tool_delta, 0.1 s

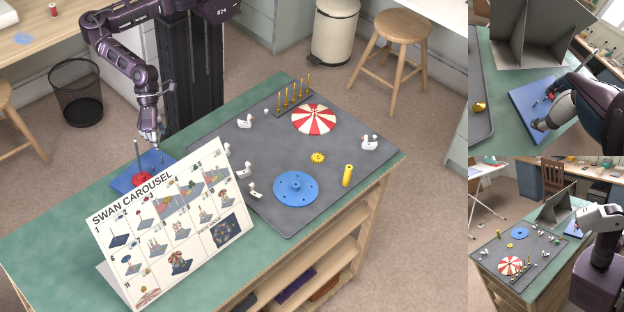R -226 1291 1250, 24 97 -4, -16 0 -99, 38, tips 12 5 104, 12 74 106, 5 36 62, -8 34 55, -18 33 50. Base. Camera 2197, 0 74 68, 100 0 0

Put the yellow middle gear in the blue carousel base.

R549468510504491483499t500500500i500500500m500500500r500500500l500500499 B500500500
